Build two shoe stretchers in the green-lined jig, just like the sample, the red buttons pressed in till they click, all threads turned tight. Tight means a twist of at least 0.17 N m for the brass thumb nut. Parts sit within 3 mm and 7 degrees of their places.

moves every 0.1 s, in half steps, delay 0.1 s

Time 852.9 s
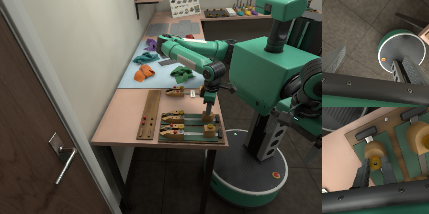C539 R548649422499600501457500409022e501593503 L582609336500600500463500593110e662590307

R501504504500608500500e508474502
R501504504498608499500
R501504504498606499500
R501504504501606498500e510470501
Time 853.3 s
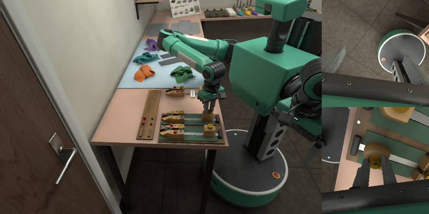C539 R547649422499600500405499468022e503587504 L582609336500600500463500593110e662590307

R501504504501608498500
R503502505500608500500
R503502505500606500500
R503502503501604498500
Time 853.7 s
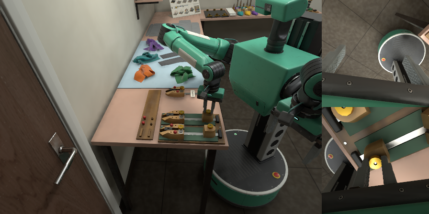C539 R547649422499600500411499546022e505580505 L582609336500600500463500593110e662590307

R503502503501590498500
R503502503500570500500e511474497
R503502503500542500500
hold
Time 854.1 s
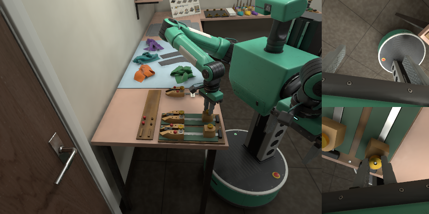C539 R547650423499600500458499591022e508574505 L582609336500600500463500593110e662590307

hold
hold
R501502503500502500510
R501502503500502500509
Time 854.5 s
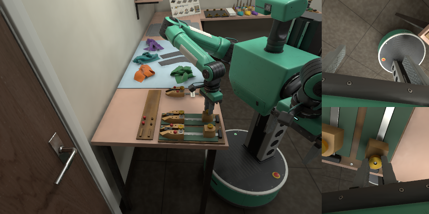C539 R547650423498600500464499593022e508573505 L582609336500600500463500593110e662590307

hold
hold
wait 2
R501490503
R499478502
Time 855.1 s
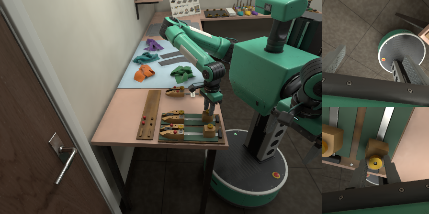C539 R547650423498600500464499593031e508573505 L582609336500600500463500593110e662590307

R485464502500504500500
R466458502500506500500
R436466503500510500500
R412480500500514500500
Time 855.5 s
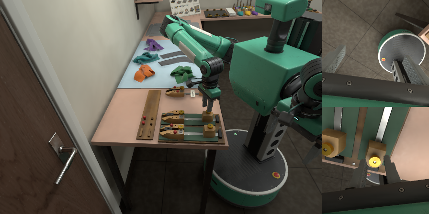C539 R544643423499600501467499594031e509571508 L582609336500600500463500593110e662590307

R399492500500518500500
R398498499500518500500
R399500500500518500500
R401500501499518502500e493514508
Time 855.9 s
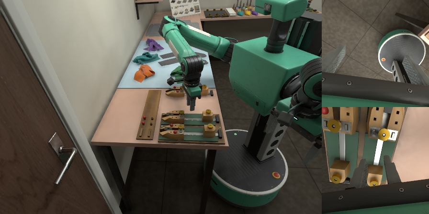C539 R523641422499600501478499598031e507575514 L581609336500600500463500593110e662590307

R399500500499516502500e494512505
R400500498497516501500e494514498
R400500498498518499500
R399500500500518500500
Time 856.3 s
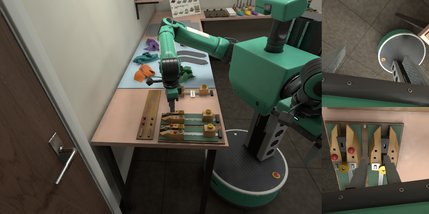C539 R500641422499600500491500600031e505578515 L582609336500600500463500593110e662590307

R401500501499516502500
R406504500499516502500
R418518500499514502500
R430530501499512502500
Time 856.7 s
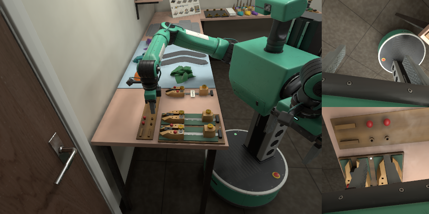C539 R479641421500600500504500600031e504582512 L582609336500600500463500593110e662590307

R451542502499508502500
R472548502499506502500
R487542500
R496530501
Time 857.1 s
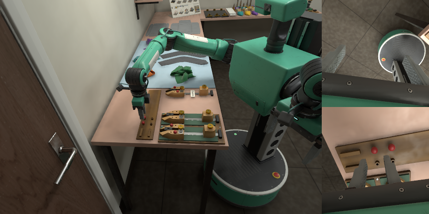C539 R467650421499600500511500599031e502588509 L582609336500600500463500593110e662590307

R501516503500500500500
hold
hold
R502510501
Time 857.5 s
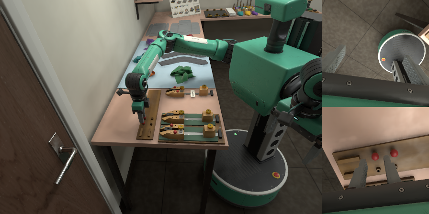C539 R466654421499600500511500599031e501591508 L582609336500600500463500593110e662590307

R502522501
R501526503
R501520503
R501510503
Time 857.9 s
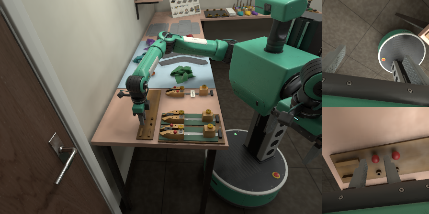C539 R466658421499600500511500599031e501592508 L582609336500600500463500593110e662590307

hold
hold
R501498503500500500468
hold
hold
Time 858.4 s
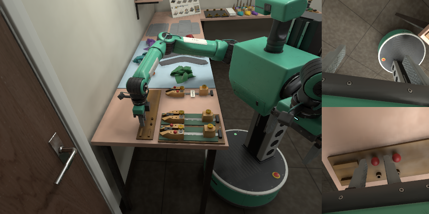C539 R466660421499600500511500599031e501593508 L582609336500600500463500593110e662590307

hold
hold
hold
R501488503
R501476503
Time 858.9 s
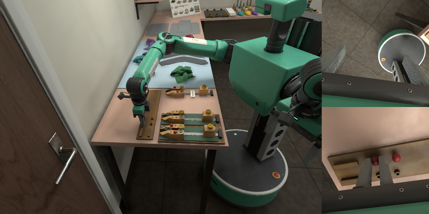C539 R466660421499600501511500599014e501593508 L582609336500600500463500593110e662590307

R506456502
R516442503
R545440504e512460510
R572446504
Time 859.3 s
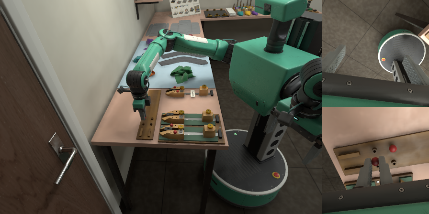C539 R469650421499600500511500599014e502589509 L582609336500600500463500593110e662590307

R591464503500498500500
R602484503
R602496503
R597500503
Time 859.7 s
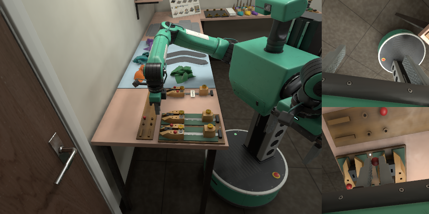C539 R489644421499600500511500599014e504581513 L582609336500600500463500593110e662590307

R589508503
R575514502500498500500
R547520502
R522522503
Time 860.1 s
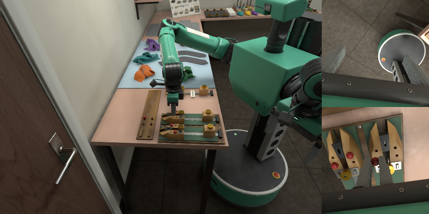C539 R506647421498600500510500600014e505578514 L582609336500600500463500593110e662590307

R508514502
hold
hold
hold
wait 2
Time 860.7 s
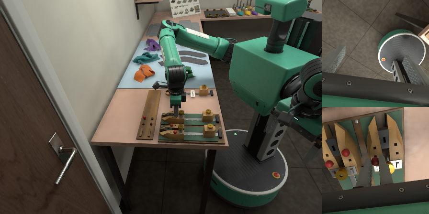C539 R508649421499600500510500600014e505579514 L582609336500600500463500593110e662590307

R499498504
hold
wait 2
R502506501
R502510501
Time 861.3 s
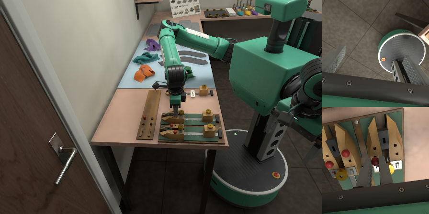C539 R508649421499600500510500600014e505579514 L582609336500600500463500593110e662590307

R501512503
R501510503
R501508503
R501506503
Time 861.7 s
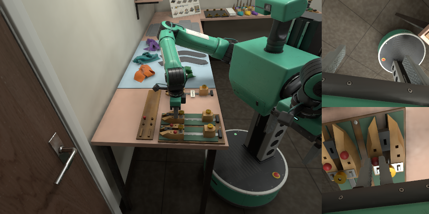C539 R508652421499600500510500600014e504580514 L582609336500600500463500593110e662590307

hold
R501500503
hold
hold
R501502503
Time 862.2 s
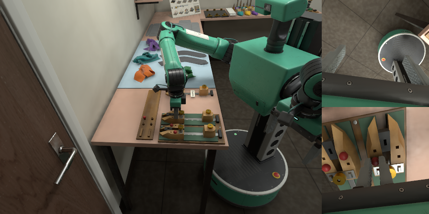C539 R508653421499600501510500600014e504581513 L582609336500600500463500593110e662590307

R501506503e501498498
R501510503
R501512503
R501518503
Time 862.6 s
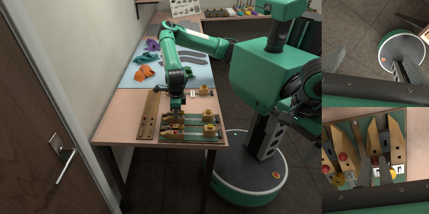C539 R508654421498600500510500600014e504580513 L582609336500600500463500593110e662590307

R501522503501500498500
R501526503
R501526503
R501526503
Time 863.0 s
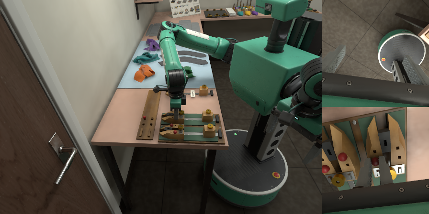C539 R508654421499600500510500600014e504581513 L582609336500600500463500593110e662590307

hold
R501514503
R501504503
R501498503
R501492503
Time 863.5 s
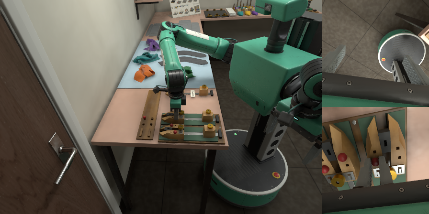C539 R508654421499600501510499600014e504581513 L582609336500600500463500593110e662590307

R499490502
R501488503
hold
hold
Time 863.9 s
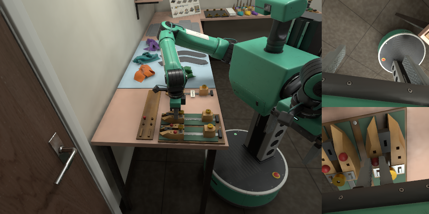C539 R508653421499600501510500600014e504581513 L582609336500600500463500593110e662590307

hold
R501502503
R501506503500500500510
R501504503500500500505
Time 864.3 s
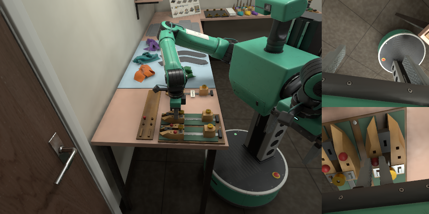C539 R508654421499600500510500600014e504581513 L582609336500600500463500593110e662590307

hold
hold
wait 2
R501490503
R499478502
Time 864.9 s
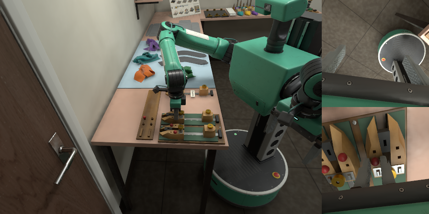C539 R508654421499600501510500600019e504581513 L582609336500600500463500593110e662590307

R495462503498498499500
R486452506498494499513
R458456514500486500500
R429468520500474500500
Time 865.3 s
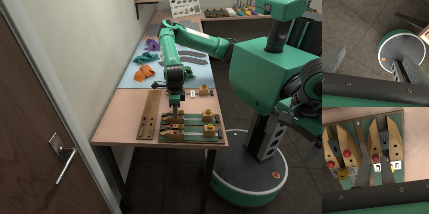C539 R506647421499600500508500600025e505579515 L582609336500600500463500593110e662590307

R413484523500468500500
R408494526499468502500
R411500524499468502500
R413504523500468500500
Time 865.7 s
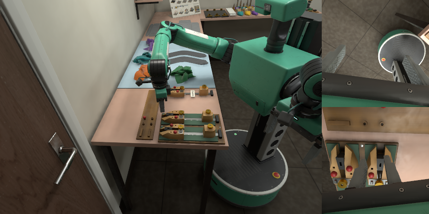C539 R489643426500600500486500599032e504582519 L581609336500600500463500593110e662590307

R423514520500472500500e493522496
R433526519499476502500
R453536515499482502500
R472544510499488502500
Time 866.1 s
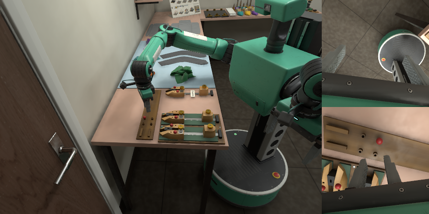C539 R471646430500600500465500594032e502587519 L582609336500600500463500593110e662590307

R486538506
R495526503
R499512502500500500500
hold
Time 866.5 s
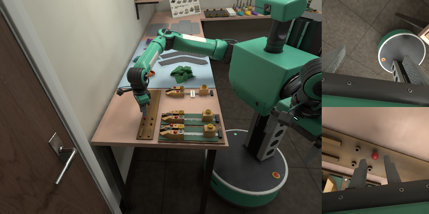C539 R467654431499600500460500592032e501592519 L582609336500600500463500593110e662590307

hold
hold
hold
R504510501
R504524501
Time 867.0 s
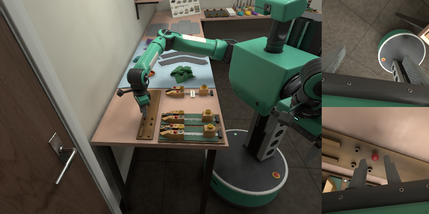C539 R467655431500600500460500592032e500592519 L582609336500600500463500593110e662590307

R503526503
R501520503
hold
hold
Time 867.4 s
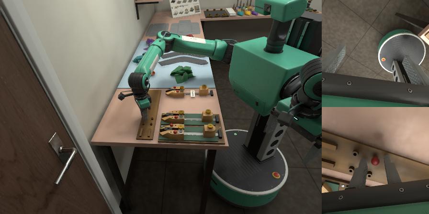C539 R467660431500600500460500592032e500595519 L582609336500600500463500593110e662590307

R501498503500500500468
hold
hold
hold
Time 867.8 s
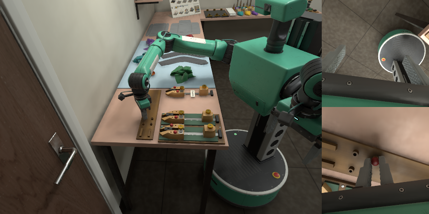C539 R467660431500600500460500592014e500595519 L582609336500600500463500593110e662590307

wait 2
R501488503
R504476501500498500500
R510456503499494502500
R522442503499486502500
R547444504500472500500
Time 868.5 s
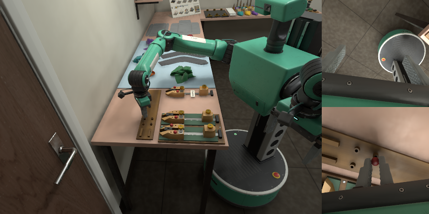C539 R468655431499600500458499591014e500592519 L581609336500600500463500593110e662590307

R570456505500458500500
R579474508500450500500e505482516
R581488509501448498500
R580498506501452498500
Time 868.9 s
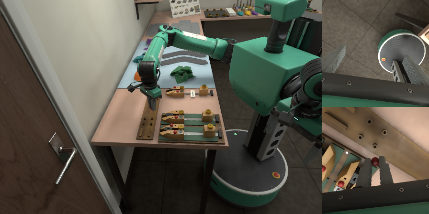C539 R481646432499600500434499575014e502587524 L582609336500600500463500593110e662590307

R576502505500454500500
R568504504500456500500
R561506506500462500500
R544512506501474498500
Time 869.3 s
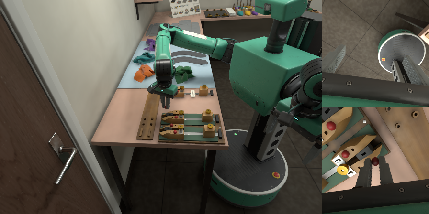C539 R498646432499600501412499548014e502587526 L582609336500600500463500593110e662590307

R528516505501484498500
R514512502500492500500
hold
hold
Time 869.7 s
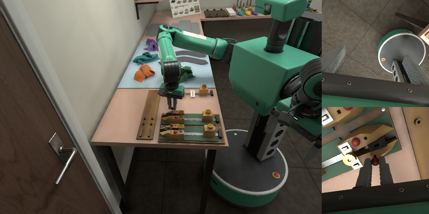C539 R504650433499600501406499535014e502588526 L582609336500600500463500593110e662590307

hold
R499504502
R500508500499500497500
R500510500
R499508502
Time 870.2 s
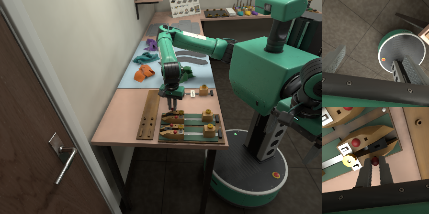C539 R504651432500600501406499535014e502589526 L582609336500600500463500593110e662590307

R501508503
R501506503
R501504503
hold
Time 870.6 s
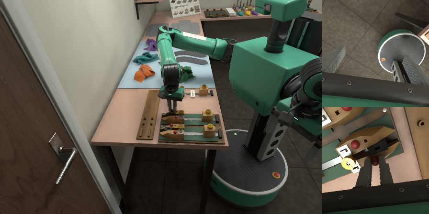C539 R504653432500600501406500535014e501590526 L582609336500600500463500593110e662590307

hold
hold
R501500503
R501504503
R501510503
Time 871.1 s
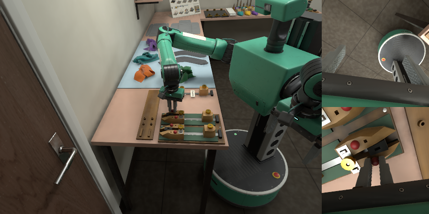C539 R504653432500600501406500535014e501590526 L582609336500600500463500593110e662590307

R501514503e499500496
R501518503e499502496
R501522503
R501526503
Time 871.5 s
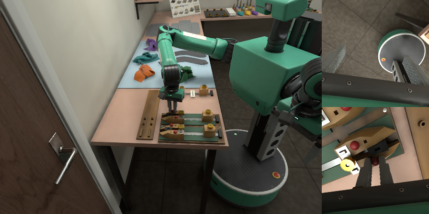C539 R504654432499600500406499535014e501590526 L582609336499600500463500593110e662590307

R501526503
hold
hold
R501514503
R501504503
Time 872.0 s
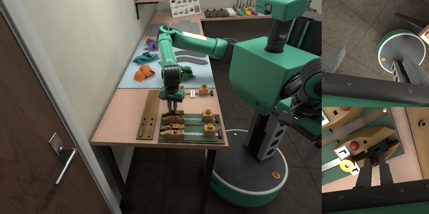C539 R504654432499600500406499535014e501590526 L582609336500600500463500593110e662590307

R501498503
R501492503
R501490503
R501490503
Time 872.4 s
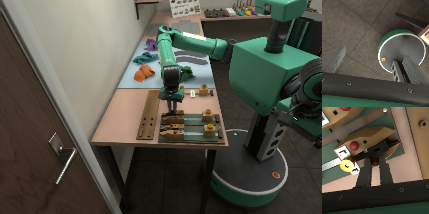C539 R504654432500600501406500535014e501590526 L581609336500600500463500593110e662590307

R501492503
R501494503500500500500
hold
hold
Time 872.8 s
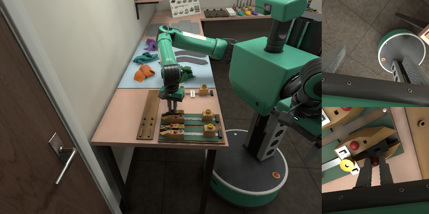C539 R504653432500600501406499535014e502589526 L582609336500600500463500593110e662590307

R501500503
R501504503500500500510
R501502503500500500506
R501500503
